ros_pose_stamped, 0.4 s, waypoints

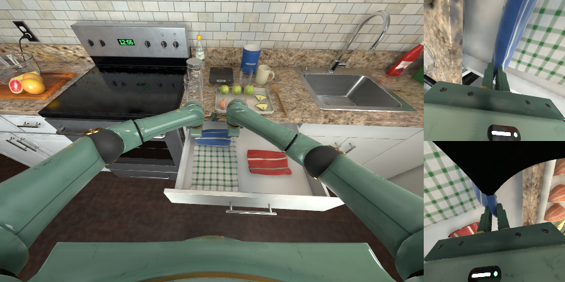R 591 -93 162, 42 -2 -91, 91 -1 42, 13. L 604 66 144, 42 -1 -91, -91 3 -42, 7. Base. Head 0 52. Camera 120 0 681, 61 0 -79, 0 -100 0
right_pose: {position: {x: 0.5909, y: -0.0926, z: 0.1617}, orientation: {x: 0.696, y: 0.685, z: 0.145, w: 0.157}}
right_gripper: {position: 0.0125}
left_pose: {position: {x: 0.6039, y: 0.0657, z: 0.1440}, orientation: {x: -0.680, y: 0.701, z: -0.153, w: 0.149}}
left_gripper: {position: 0.0072}
base: {forward: 0.0000, left: 0.0000, turn_left: 0.000}
head: {pan: 0.002, tilt: 0.908}

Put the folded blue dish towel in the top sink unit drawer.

right_pose: {position: {x: 0.5435, y: -0.0921, z: 0.0945}, orientation: {x: 0.705, y: 0.690, z: 0.109, w: 0.123}}
right_gripper: {position: 0.0089}
left_pose: {position: {x: 0.5557, y: 0.0673, z: 0.0873}, orientation: {x: -0.688, y: 0.706, z: -0.121, w: 0.117}}
left_gripper: {position: 0.0074}
